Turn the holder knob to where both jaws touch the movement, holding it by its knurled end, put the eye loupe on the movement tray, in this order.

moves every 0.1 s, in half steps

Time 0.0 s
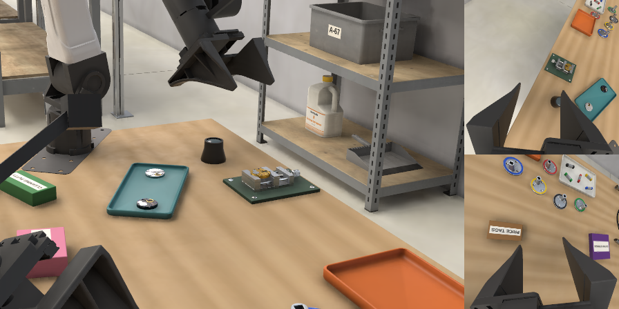C520 R481572351560579507564457436075 L508574516546570445429491430075

hold
L498504495508510502500
L497512488519524507494
L497518479534544508500
L502520472548564507495
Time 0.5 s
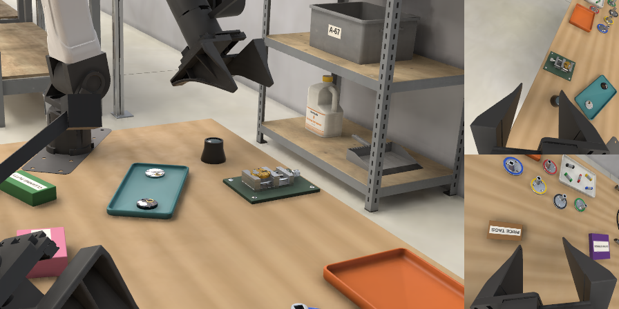C520 R481572351560579507564457436075 L508574514541572444425492435069

L504520469556578505500
L505520467558584504496
L503520466558588504500
L500520467558588504495
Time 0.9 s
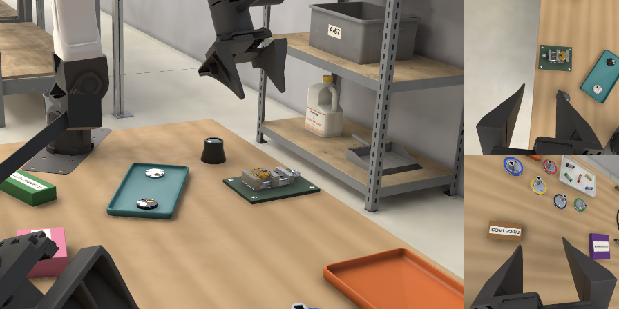C520 R481572351560579507564457436075 L511575508522585452406505466060

L500520471556590503500
L501520474556590503495
L504522478554590504500
L509522478554590504495
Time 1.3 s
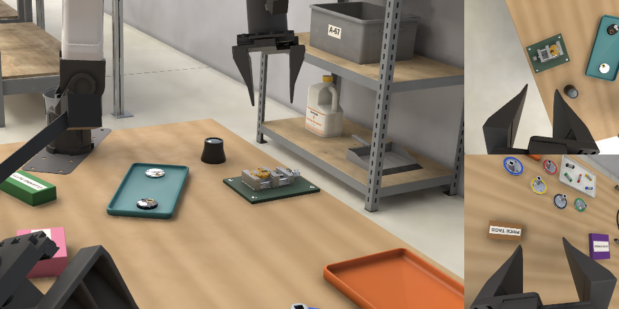C520 R481572351560579507564457436075 L514576501506595468401509510050

L510524480554592504500
L511524481554592504494
L513524482554592504500
L516526481556590505494
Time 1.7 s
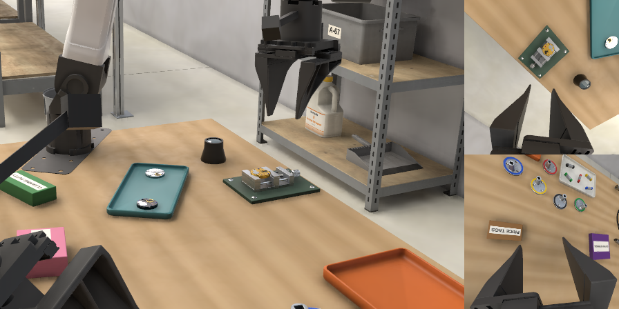C520 R481572351560579507564457436075 L518579495498599490414503551039

L517528484554586504500
L516532485551578505496
L517536488545564504500
L519540489539550503497
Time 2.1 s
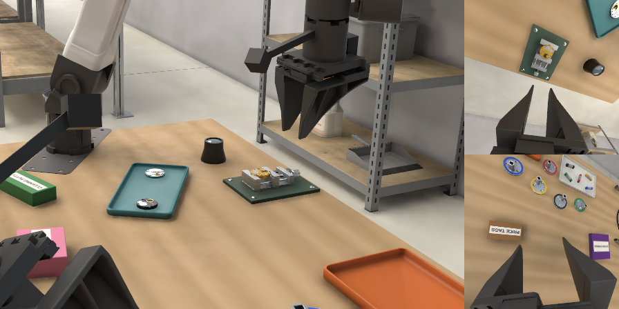C520 R481572351560579507564457436075 L520583489498599513440488579029

L518542491530536503500
L517540493523524502500
L515532496
L512522497509508500500
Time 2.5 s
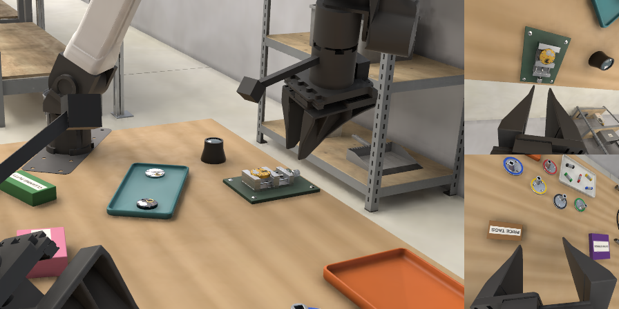C520 R481572351560579507564457436075 L521589487497597524452478585026

L510514498
hold
hold
hold
L505508503510502503496
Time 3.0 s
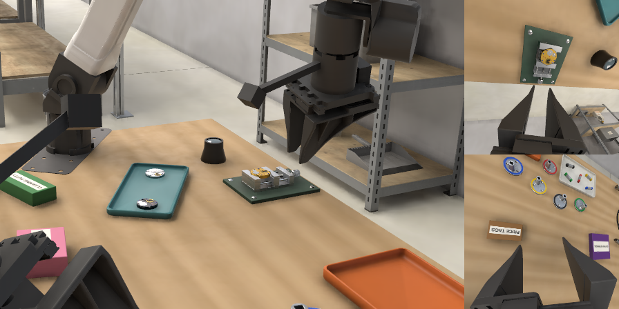C520 R481572351560579507564457436075 L522589487498597525452477585026

L505510507516502508495
L506514505520502510500
L507518503520502510500
L504518502
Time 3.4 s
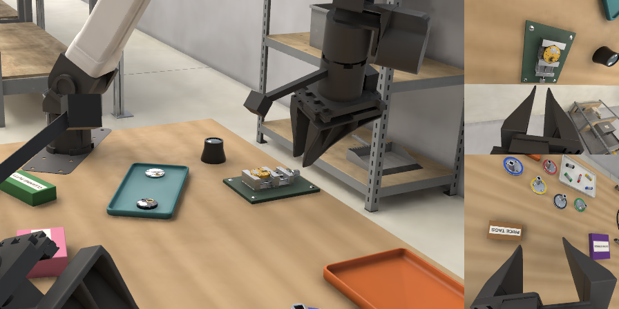C520 R481572351560579507564457436075 L523591487495595531454470584021

L501516503513500506500
L500512500
hold
hold
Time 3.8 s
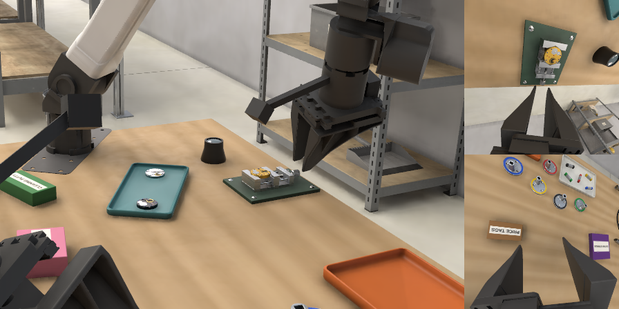C520 R481572351560579507564457436075 L523592487494594534455467583021

hold
L499508502508500502500
L497512505512498503500
L497518507515498505500
L496524509518498509500
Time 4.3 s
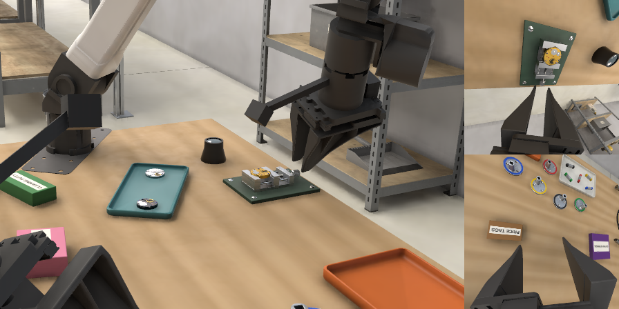C520 R481572351560579507564457436075 L523592488493593536455465582021

L496526509518498509500
L497522507516500508500
L497518505
hold
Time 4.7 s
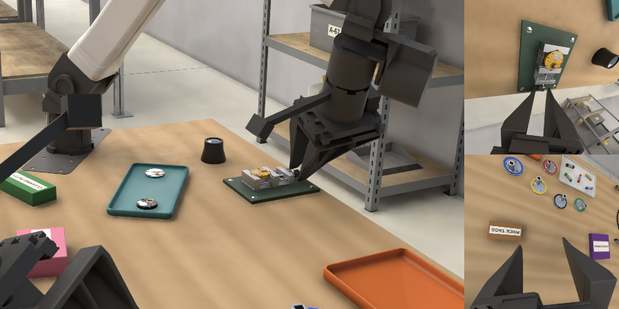C520 R481572351560579507564457436075 L522596489490591541456459580021

L499508502
hold
L500508500505500503500
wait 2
L500508500505500503497
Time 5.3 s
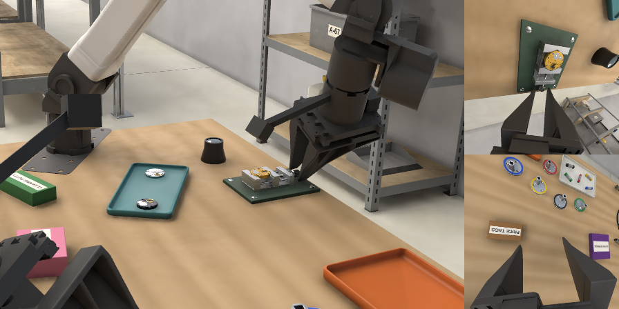C520 R481572351560579507564457436075 L522596489490590542456458579021

hold
L500508500505500503497
hold
L500506500504500502497
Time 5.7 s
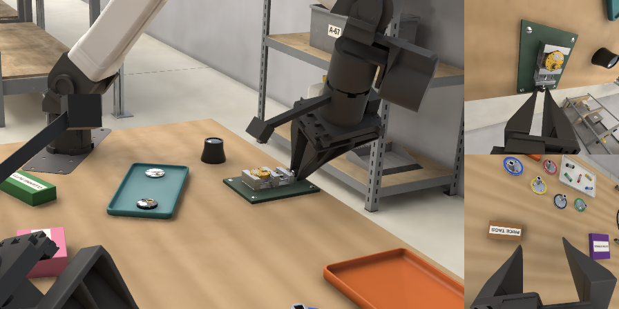C520 R481572351560579507564457436075 L522596489489590542456458579012

hold
L500506500504500500497
hold
L501506498503500499500
L506502492490502493500
L513498486474504485500
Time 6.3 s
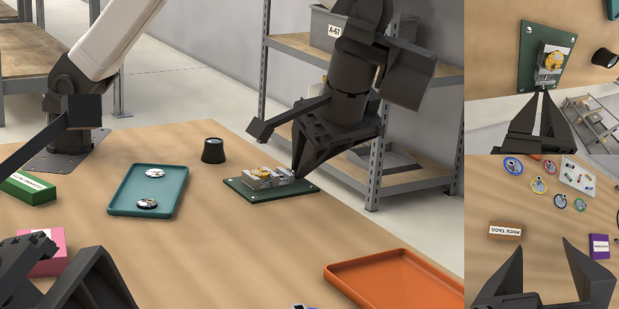C520 R481572351560579507564457436075 L522596489489590542456458579010

L519498478457504475500
L525498472440506467500
L528494469431506463500
L530490466426508460500
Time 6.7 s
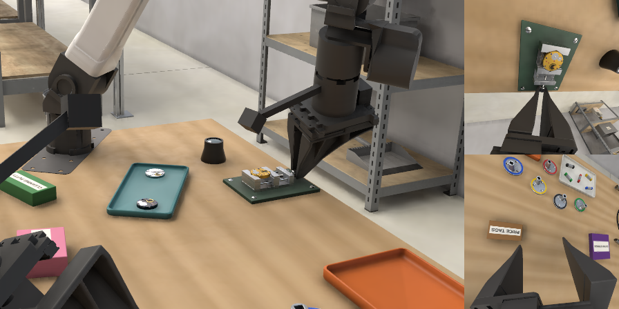C520 R481572351560579507564457436075 L522596489499597526453477585010

L530486466422510456500
L531480464415510450500
L531472464409512445500
L532464462403514440500
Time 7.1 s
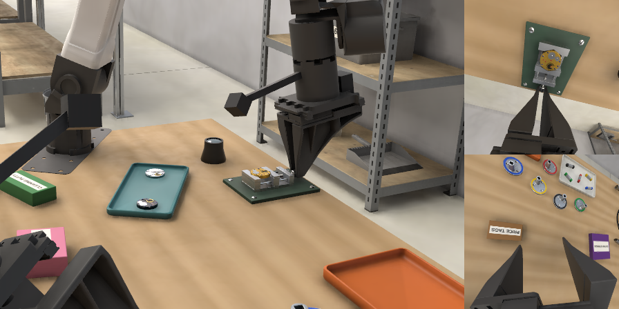C520 R481572351560579507564457436075 L522597488514599498451508587010

L530458466400516436500
L525454470398516435500
L519462474404512441500
L511472481414508452500
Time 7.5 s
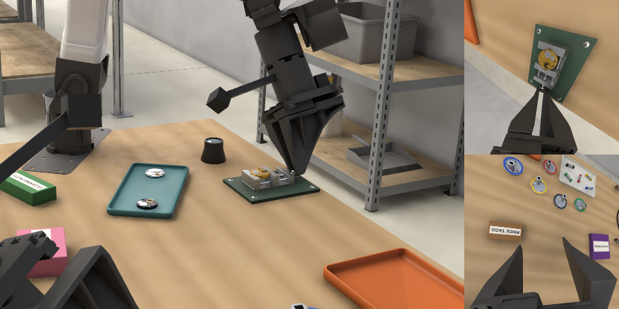C520 R481572351560579507564457436075 L523597487535585460457553574010

L497492488437504470500
L485508495460500487508
L482512496476498499500
L480520499488498507500
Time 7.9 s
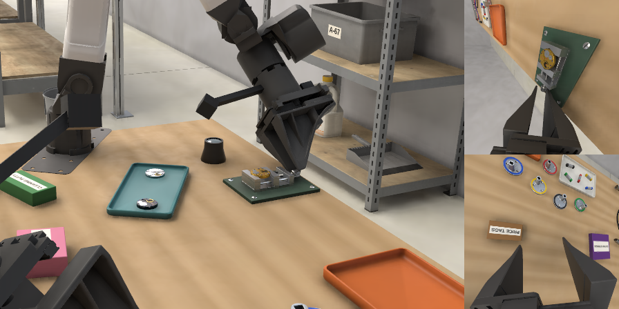C520 R481572351560579507564457436075 L523596487547564439468577555018

hold
hold
L477514502498504517500
L472510508504506524500
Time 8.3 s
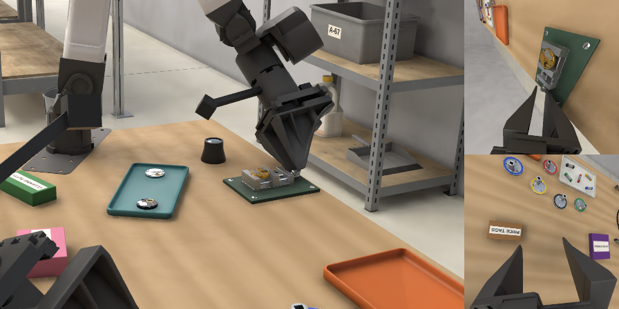C520 R481572351560579507564457436075 L523596487548561437468579553018

L465510523529504536500
L461510535560500547500
L460514541588498558500
L455516543607498565500
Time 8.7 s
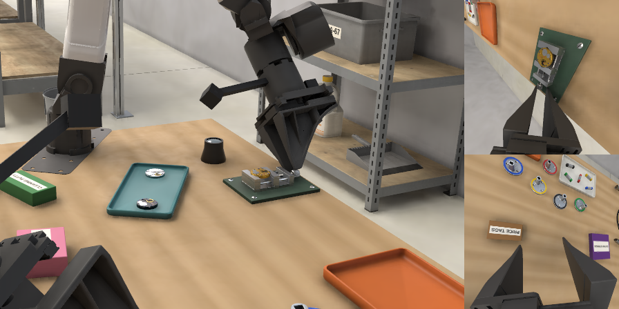C520 R481572351560579507564457436075 L522596488536576446458565564018

L457508539611498565500
L459502538608498561500
L462504537602496560500
L463502535596496555500
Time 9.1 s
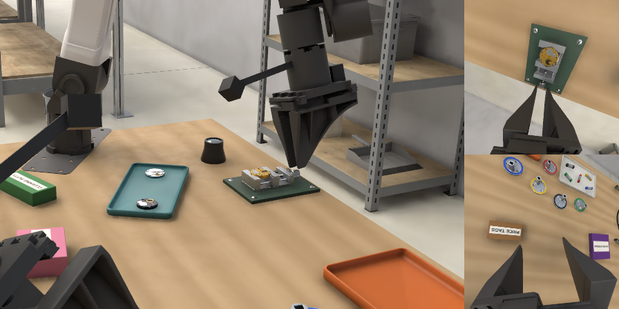C520 R481572351560579507564457436075 L522594488517598485451521585018

L466496533587496549500
L470492530581498544503
L474490525572498539500
L479490521567500537500
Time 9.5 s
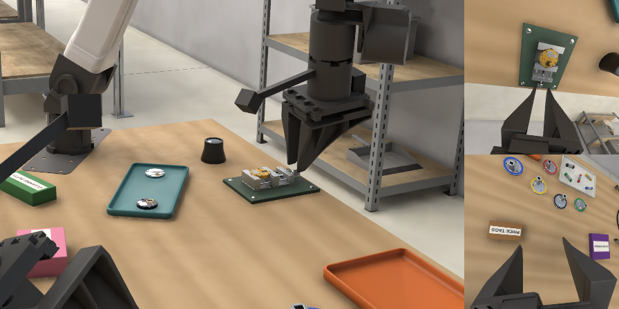C520 R481572351560579507564457436075 L522594488498598520452482586021

L489496514555500529500
L496504509543500521500
L496518509531500515500
L493526510
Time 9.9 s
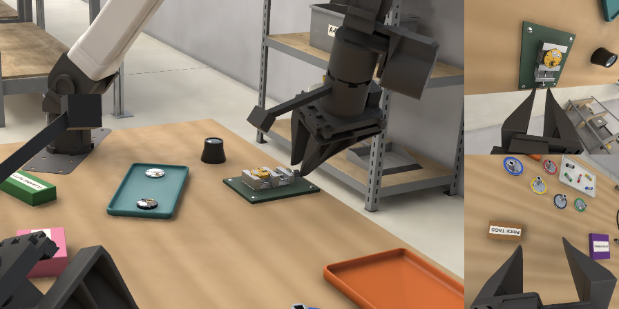C520 R481572351560579507564457436075 L522594488489591539456460581021

L492526507
hold
L496514503505500503500
hold
L496514503505500504500
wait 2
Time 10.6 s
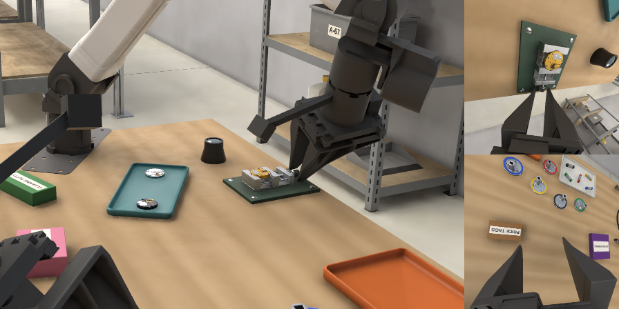C520 R481572351560579507564457436075 L522596489487590542457457579021

L496514503505500504497
hold
hold
L496514503505500504497
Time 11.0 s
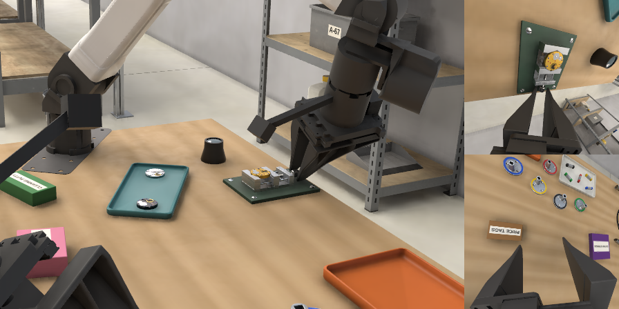C520 R481572351560579507564457436075 L522596489487590542457457579015

hold
L496512503505500503497
hold
L496512503505500503497
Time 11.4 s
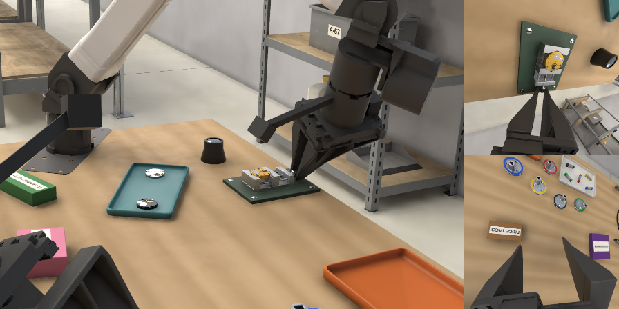C520 R481572351560579507564457436075 L522596489487590542457457579010

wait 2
L499510502502500501500
L508502493487502494500
L519496485470502483500
L524494478452504475500
L527492471439504466496
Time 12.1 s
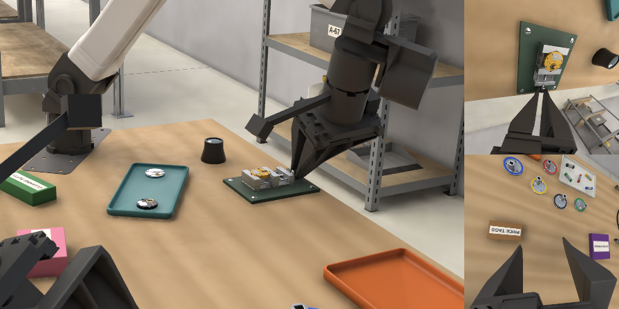C520 R481572351560579507564457436075 L522596489489592537456462581009

L531490468430506462497
L534486466425506457500
L535482464421508453500
L537476465414510448500
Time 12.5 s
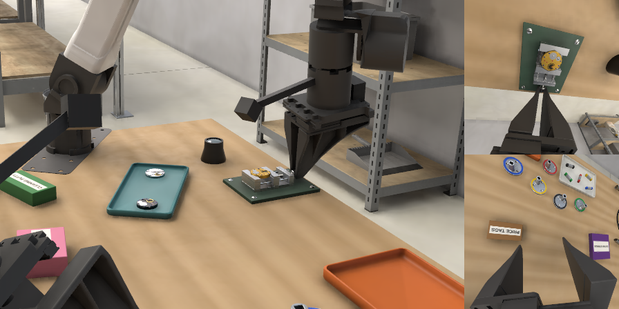C520 R481572351560579507564457436075 L522597488503599510452493587009

L538468463406510441500
L540460464402512437500
L535454468396512434500
L533452474396512434500
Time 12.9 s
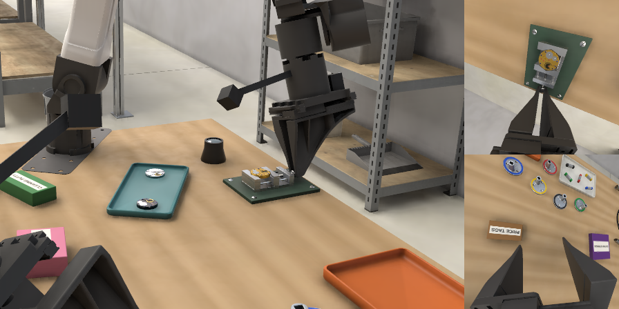C520 R481572351560579507564457436075 L523597487524593472454536581009

L526458479403508440500
L517468484413504451500
L503484490435498469500
L490500497460496487508
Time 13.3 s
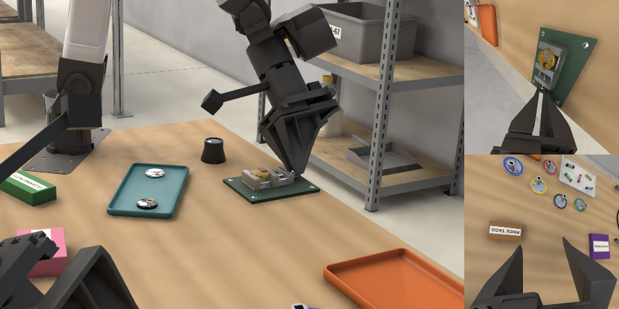C520 R481572351560579507564457436075 L523596487541569441464572559009

L487504500474496499500
hold
hold
L489508499496500505500
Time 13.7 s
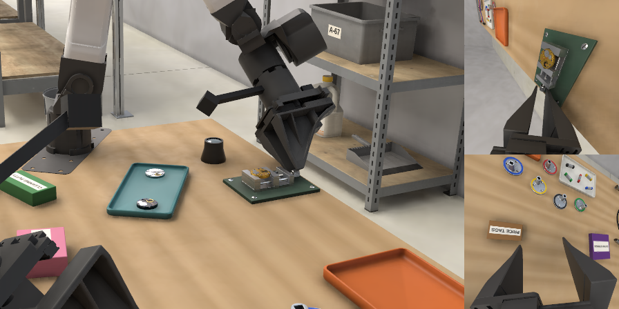C520 R481572351560579507564457436075 L523596487545562435466578552017

L490500506505500504500
L490492517516500508500
L477496524539500521500
L464502534564498538500
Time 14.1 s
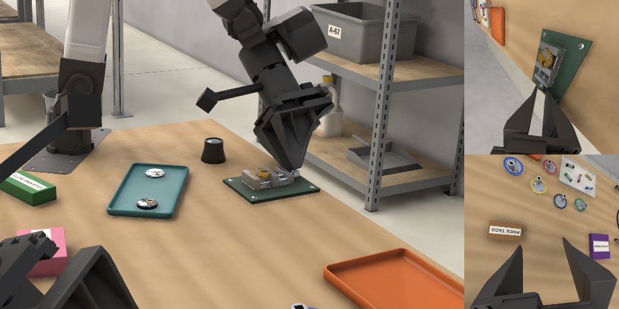C520 R481572351560579507564457436075 L522596488542568439463574556017

L458510536588498553500
L455516534602498565500
L457514535607498567500
L463510535607496565500
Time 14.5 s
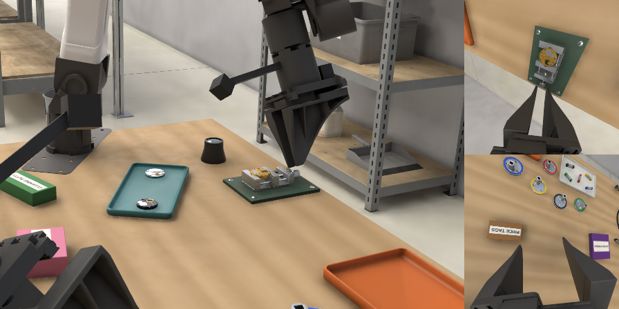C520 R481572351560579507564457436075 L522594488525592471454538580017

L462508537600496559500
L463500535596496555500
L467494531587498549500
L474490527579498543504
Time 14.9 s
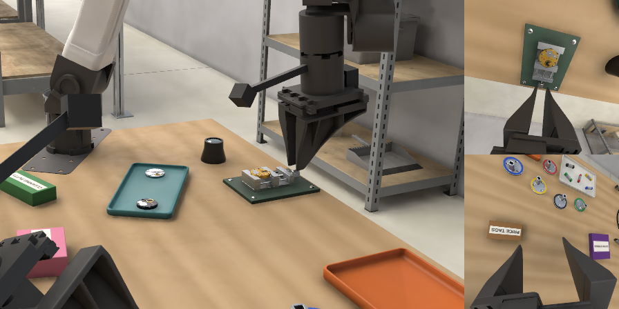C520 R481572351560579507564457436075 L522594488504600509451495587017

L477490524572498539500
L480492524567498537500
L487496518555498529500
L493504510543500521500
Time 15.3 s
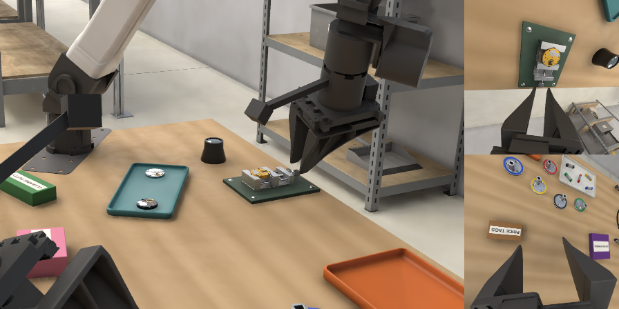C520 R481572351560579507564457436075 L522593488491594534455465582021

L494514508531500515500
L492524507
L492526507512500508500
L495522506
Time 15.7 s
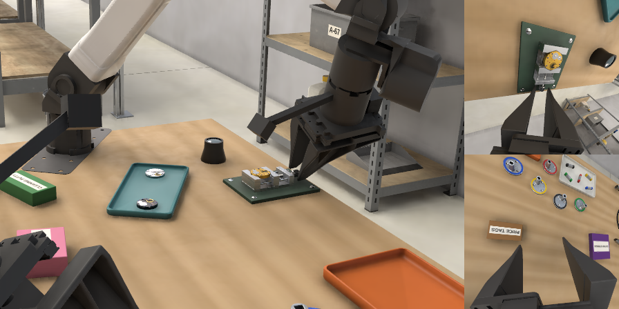C520 R481572351560579507564457436075 L522595488487590542457457579021

hold
hold
L497514505505500503497
hold
L497514505505500503497
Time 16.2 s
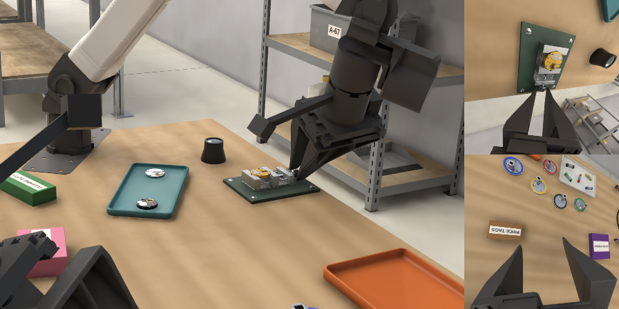C520 R481572351560579507564457436075 L522595488487590542457457579018

hold
L496514503505500503497
hold
L496514503505500503497
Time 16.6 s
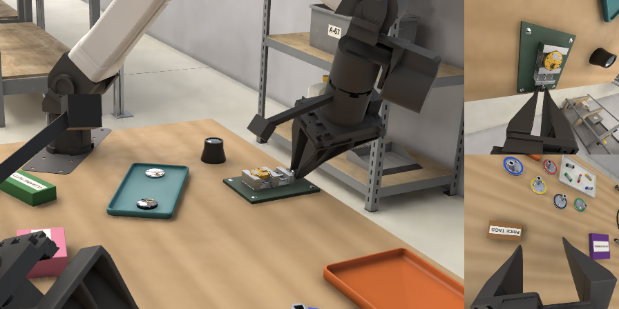C520 R481572351560579507564457436075 L522595488487590542457457579012

hold
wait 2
L503512499495500497500
L513508491478502490500
L520506485461502479500
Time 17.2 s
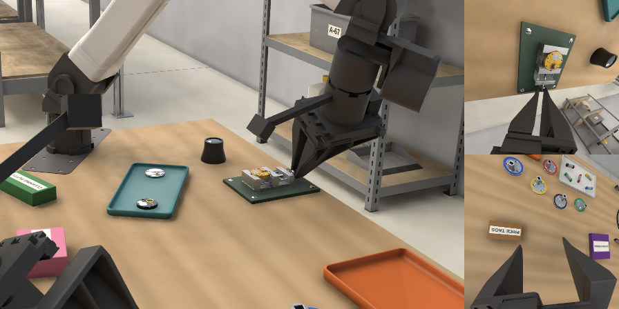C520 R481572351560579507564457436075 L522595489488591540457459580009

L524504478445504471500
L526502475434504466500
L529498472428504461500
L531494468423506456500
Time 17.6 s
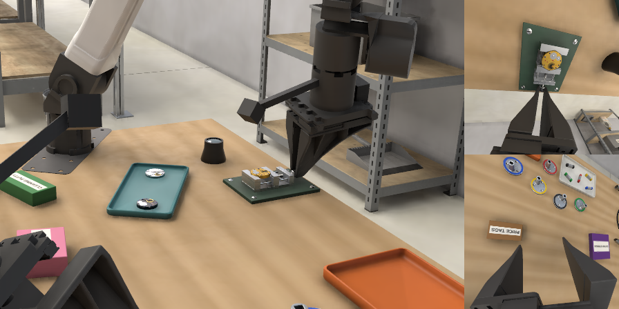C520 R481572351560579507564457436075 L522596488500599516452486587010

L532488466419508452500
L534480466412510447500
L535470464406512441500
L536464466401512439500
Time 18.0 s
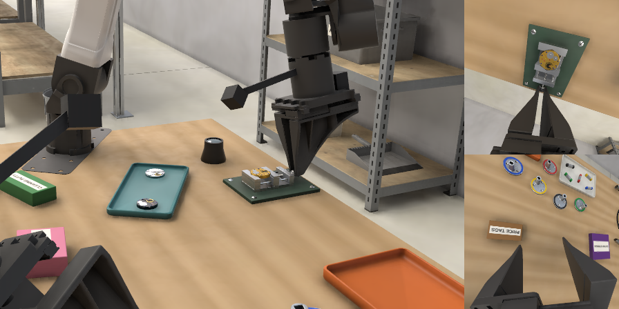C520 R481572351560579507564457436075 L522596488519596481452526584010

L532458471398512435500
L527462475400510436500
L523470480407506444500
L513486486426502460500
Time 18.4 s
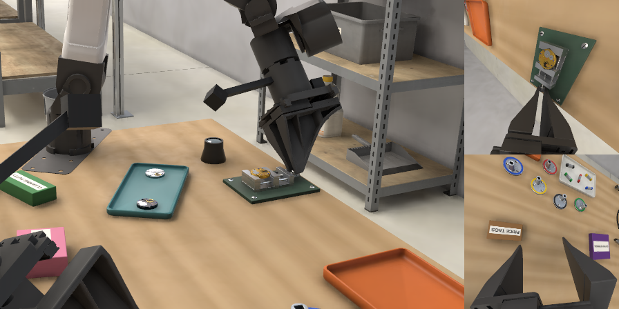C520 R481572351560579507564457436075 L523596487539574445461567563010

L500504496450498478500
L494514499468498493508
L491516500482498500500
hold
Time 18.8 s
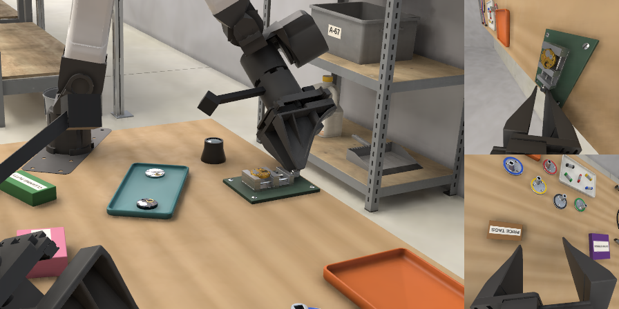C520 R481572351560579507564457436075 L523596487544561434466580550017

hold
L492514507504498506500
L494502517513498506500
L487502527531498515500
L472506535556498531500
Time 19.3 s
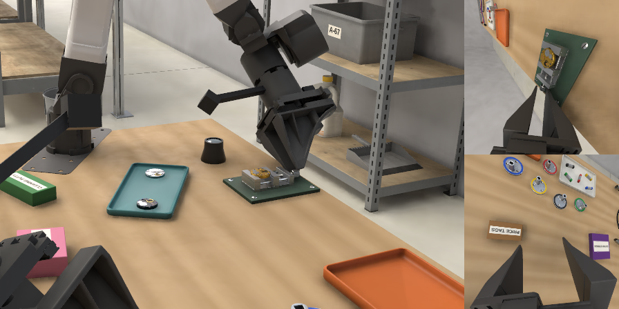C520 R481572351560579507564457436075 L523596488543563436465577553017

L459512540581498548500
L451518541599498561500
L451516537607498567500
L456510536608498565500
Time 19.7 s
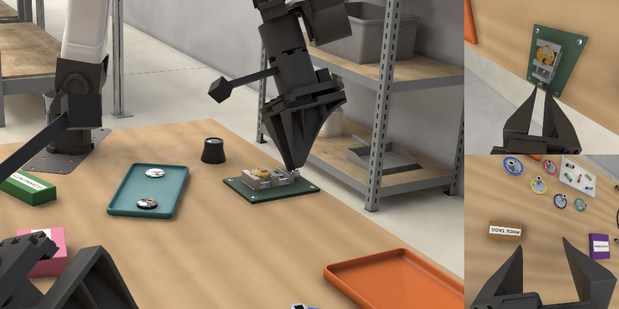C520 R481572351560579507564457436075 L522595489527590465454544577018

L460508536604496561500
L461506535598496558500
L463502531590496552500
L469496527584498547500
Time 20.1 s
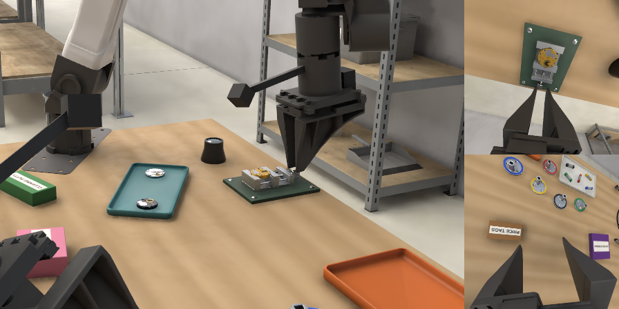C520 R481572351560579507564457436075 L522595489506600504451500587018

L475492524576498541503
L479490521570498538500
L483494516562500532500
L490500511550500526500
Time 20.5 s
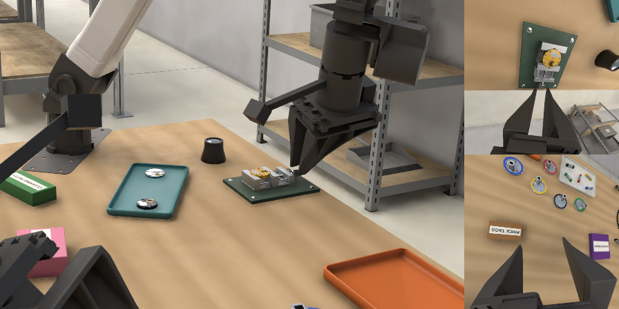C520 R481572351560579507564457436075 L522594488492595531454468583018

L491510509538500518500
L493522510525500512500
L493526510
L494522508
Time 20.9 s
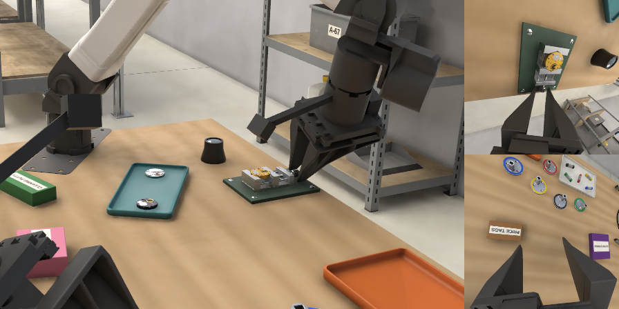C520 R481572351560579507564457436075 L522596488487590541456458580021

hold
L495520506506500505500
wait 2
L495520506506500505497
hold
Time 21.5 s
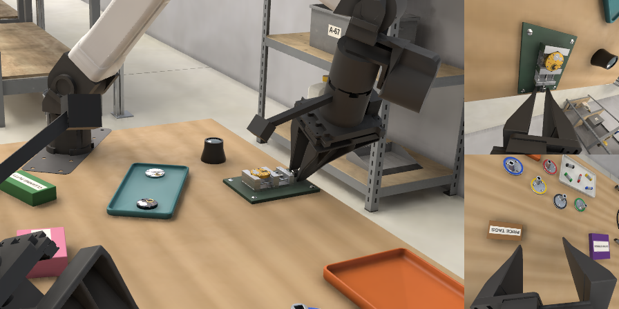C520 R481572351560579507564457436075 L522596488487590541456458580017

L495520506506500505497
hold
L496518505506500505497
hold
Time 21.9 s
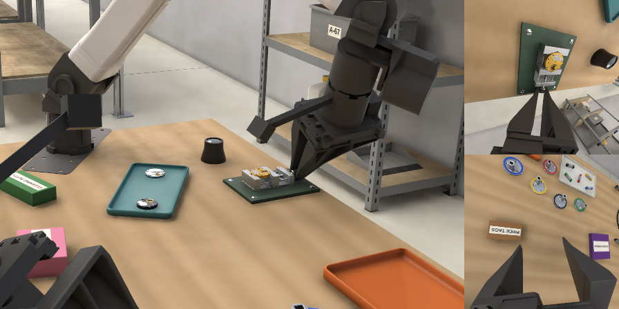C520 R481572351560579507564457436075 L522596488487590541457457579012

L496516505505500503497
hold
L499516502502500501500
L510510494487500494500
L520502485470502483500
L526500479452504475496
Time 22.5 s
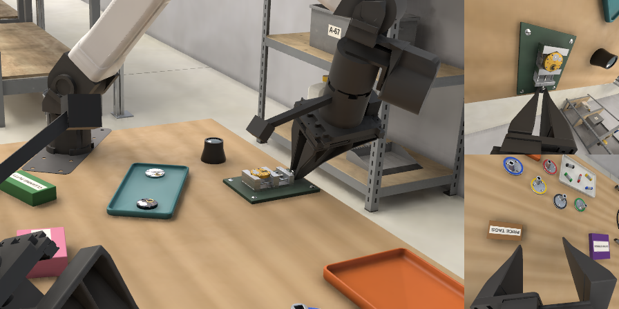C520 R481572351560579507564457436075 L522596489487591540457458580009

L529498472439504466497
L532496471430504462500
L535492468425506457500
L536486466421508453500
